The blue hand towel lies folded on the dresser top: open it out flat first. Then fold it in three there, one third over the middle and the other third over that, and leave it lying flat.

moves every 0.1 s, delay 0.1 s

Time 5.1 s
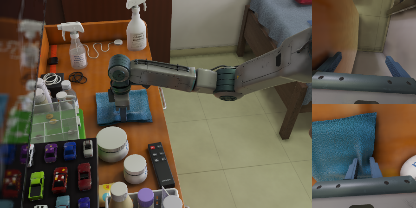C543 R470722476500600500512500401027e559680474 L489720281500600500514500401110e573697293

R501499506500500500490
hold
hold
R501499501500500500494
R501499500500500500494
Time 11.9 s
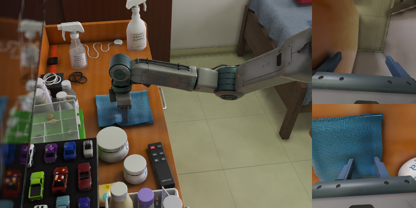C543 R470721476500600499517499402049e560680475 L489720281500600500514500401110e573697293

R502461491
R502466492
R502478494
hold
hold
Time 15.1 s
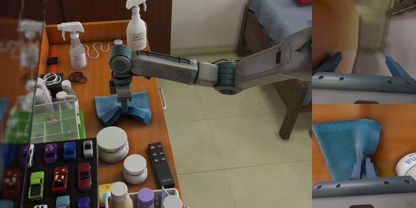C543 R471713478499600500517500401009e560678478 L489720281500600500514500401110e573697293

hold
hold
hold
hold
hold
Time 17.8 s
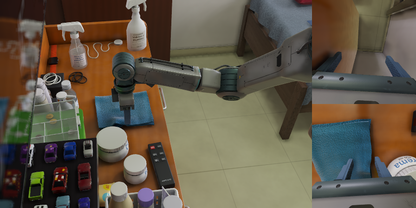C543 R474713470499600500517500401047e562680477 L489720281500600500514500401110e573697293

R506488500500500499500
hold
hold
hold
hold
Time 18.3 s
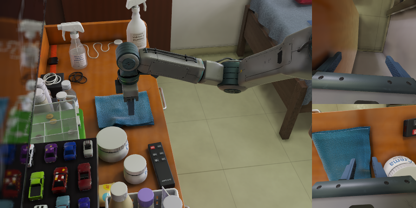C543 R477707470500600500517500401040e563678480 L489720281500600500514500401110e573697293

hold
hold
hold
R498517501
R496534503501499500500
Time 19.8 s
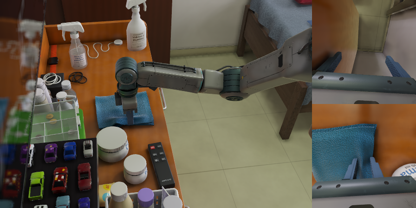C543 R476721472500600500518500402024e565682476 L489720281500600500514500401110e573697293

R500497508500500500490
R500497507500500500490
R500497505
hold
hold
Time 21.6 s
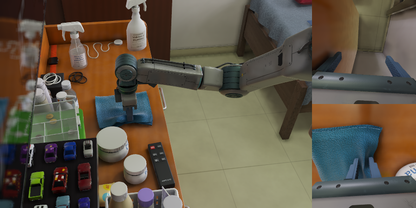C543 R475720475500600500518500402024e564680478 L489720281500600500514500401110e573697293

R501496499
hold
hold
R501497499500500500490
R501496499500500500477
hold
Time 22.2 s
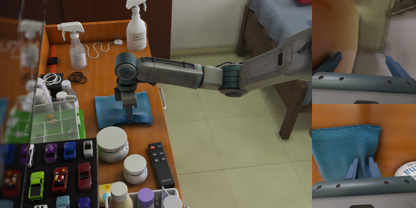C543 R475719475500600500518500402024e564680478 L489720281500600500514500401110e573697293

hold
hold
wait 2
R500485506
R499474512
R499473512
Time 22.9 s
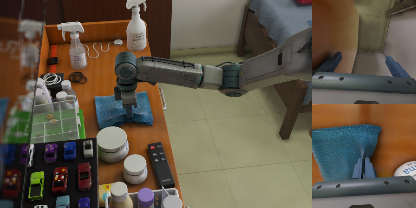C543 R475718475500600500518500402005e564680478 L489720281500600500514500401110e573697293

R500482508
hold
hold
hold
hold
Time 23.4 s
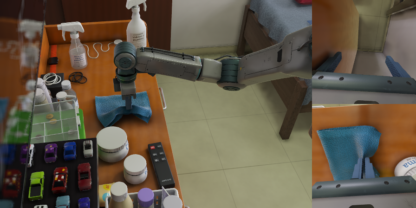C543 R474712478500600500518500402005e563676482 L489720281500600500514500401110e573697293

R502508493
R503519487500500500519
R503525486
R503524489500500501523
R502519494
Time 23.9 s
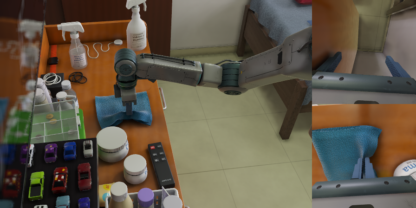C543 R475717475500600500518500402005e564679479 L489720281500600500514500401110e573697293

R502514495499500500523
R502508494
R502503492499500500508
R503501490499500500500
R503501490499500500506
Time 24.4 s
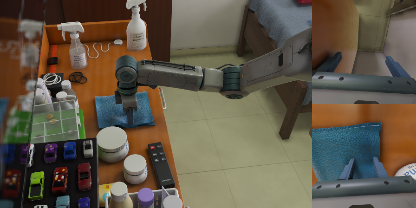C543 R475722473500600499518499402044e565681477 L489720281500600500514500401110e573697293

R503501490
R502501491
hold
R502499496
R501492498501500500500
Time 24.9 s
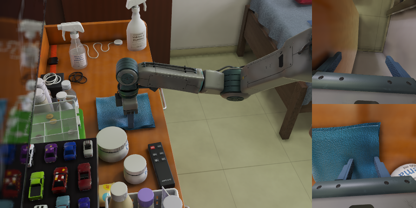C543 R476722470500600499518499402050e565682476 L489720281500600500514500401110e573697293

R500481498502500500490
R495463498
R490449499
R491456499
R494472499
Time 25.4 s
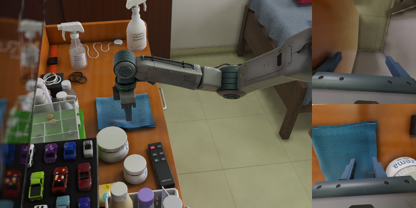C543 R474711470500600500518500402040e562681476 L489720281500600500514500401110e573697293

R499488499
hold
hold
hold
hold
hold
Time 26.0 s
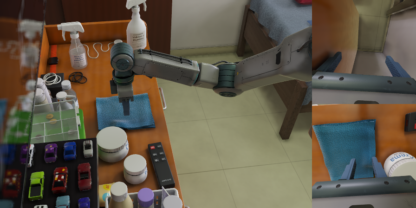C543 R473707470500600500518500402040e559679477 L489720281500600500514500401110e573697293

R492507494498501500504
R482516490496501500507
R474524485494502499500
R473526484494502499500
R480525488
R489522493
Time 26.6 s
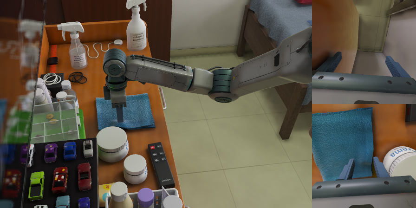C543 R466713467501600495516495401047e554680470 L489720281500600500514500401110e573697293

R497518497
R501514499
R501509499
hold
hold
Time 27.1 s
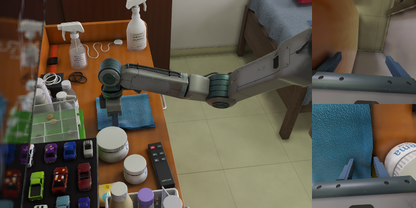C543 R464721465501600493515493401047e552682466 L489720281500600500514500401110e573697293

hold
hold
R501499502500500500491
R500499504500500500483
R500499506
R500499506500500500481
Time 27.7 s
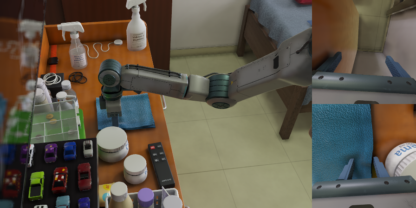C543 R463721465501600494515493401041e552682466 L489720281500600500514500401110e573697293

R500498506
R500498505
hold
hold
hold
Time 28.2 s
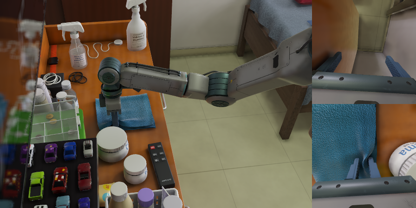C543 R463721468501600493515493401022e552681467 L489720281500600500514500401110e573697293

hold
R501498503501500500490
R500497505501500501490
R500497505501500501490
R501497502501500501490
R501498500501500500494
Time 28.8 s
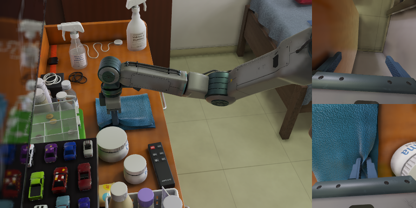C543 R463721469501600494515494401012e552680468 L489720281500600500514500401110e573697293

R501498500501500500494
R501498499500500500494
hold
hold
hold
R501499500500500500490
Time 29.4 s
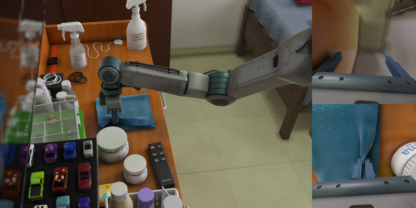C543 R463721469501600495515495401006e552680468 L489720281500600500514500401110e573697293

hold
hold
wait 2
R500481506503500500500
R499466511506500501500
R499464512
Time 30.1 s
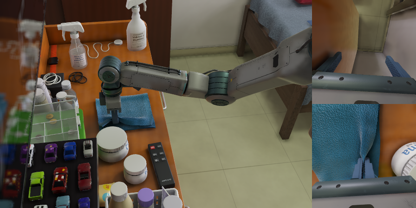C543 R463720470501600495515495401005e552680468 L489720281500600500514500401110e573697293

hold
hold
hold
hold
hold
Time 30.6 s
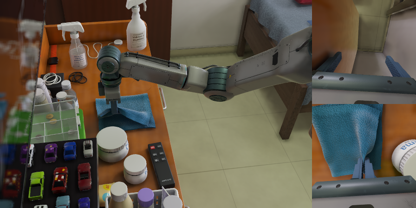C543 R462712473500600499515499401005e551678470 L489720281500600500514500401110e573697293

hold
R499482510
R498466522
R495456536
R495457544501500500500
R494463552502501500500
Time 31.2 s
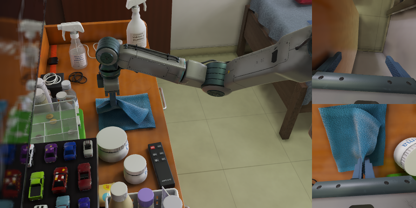C543 R461705478500600500515500401005e549674474 L489720281500600500514500401110e573697293

R493470557504500500500
R493479561506500501500
R492487563507500501500
R492497564508500502500
R492505564508500502500
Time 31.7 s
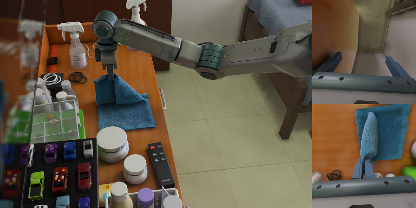C543 R458694500500600504515504401005e544662481 L489720281500600500514500401110e573697293

R492515562509500502500
R493523559509500502500
R494532553509500501500
R495540547509500501500
R496548537508500501500
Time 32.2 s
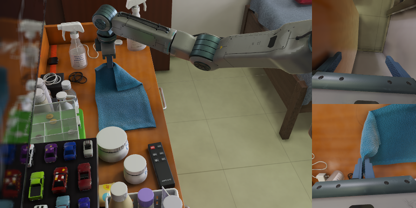C543 R454700524498599514515514402005e539655483 L489720281500600500514500401110e573697293

R497552526
R499540515
R500523506
hold
hold
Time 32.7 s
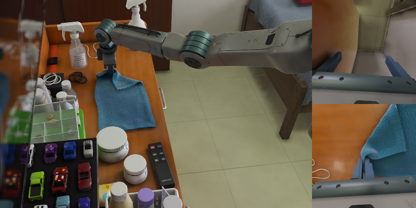C543 R453717535497598520515520403005e532650478 L489720281500600500514500401110e573697293

hold
hold
hold
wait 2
R502497498
hold
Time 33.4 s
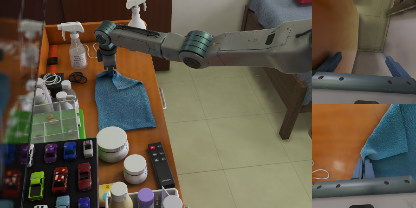C543 R453718535497598520515520403005e532650478 L489720281500600500514500401110e573697293

hold
hold
R502498499500500500524
hold
hold
hold
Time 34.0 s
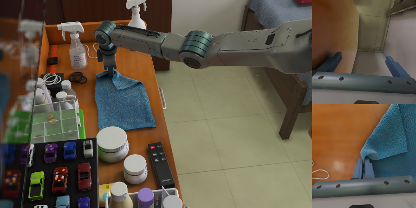C543 R453718535497598520515520403007e532650478 L489720281500600500514500401110e573697293

hold
hold
R502495498501501501500
R502483494500505501500
R502472491499510501495
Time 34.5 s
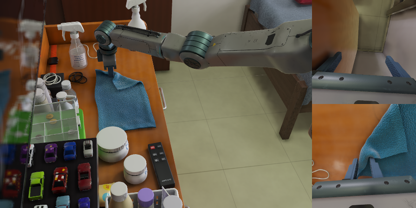C543 R453718535497598520514521403029e532650478 L489720281500600500514500401110e573697293

R501473487498515501500
R502483484497519500490
R501494482497521500500
R501500482497521500494
R502502482497521501500
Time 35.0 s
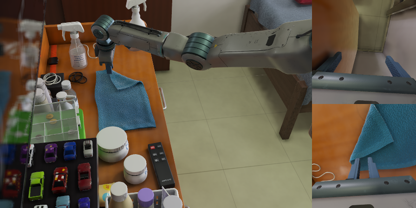C543 R453711530500598518493518402015e533652479 L489720281500600500514500401110e573697293

R502502483497521501495
R502502482498521501500
R502501482497521501500
R502502481497521501500
R501502482497521501491
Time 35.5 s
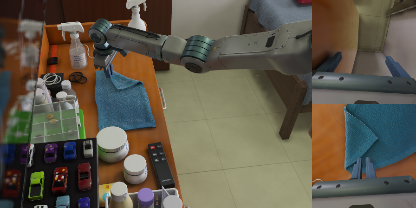C543 R453713524504599514465514407009e533653477 L489720281500600500514500401110e573697293

R501502482497521500500
R501501483498520500500
R502500487498515500500
R502499492
hold
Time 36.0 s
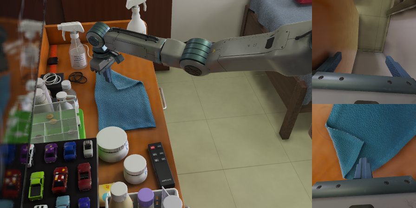C543 R453714518506599509443511419000e532655475 L489720281500600500514500401110e573697293

hold
hold
R502512500499500501500
R503525501499500502512
R503528501
R503520501499500502527
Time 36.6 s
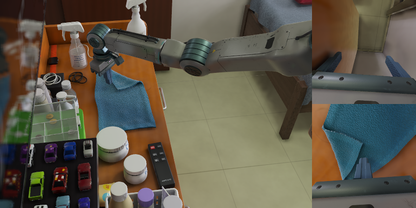C543 R453717517506600508441510420000e532655475 L489720281500600500514500401110e573697293

R504509503500500501500
R506502505500500501540
R508499507500500500524
R509500508500500500519
R509500509
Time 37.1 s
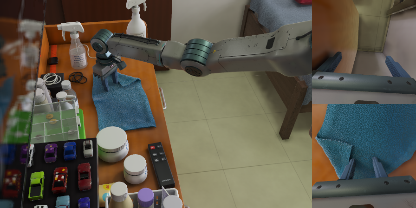C543 R454722519504600507441508420043e532655475 L489720281500600500514500401110e573697293

R509500509500500499515
R510499510
R510500510501500499516
R511499511
R510500510501500500515
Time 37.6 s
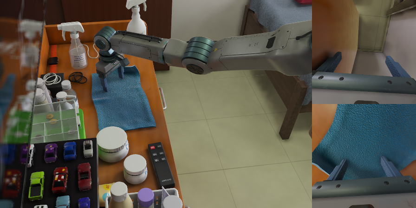C543 R457722523504600506441508420089e534655477 L489720281500600500514500401110e573697293

R511499510
R510500509501500500504
R510499510501500499500
R510499509
R508498507
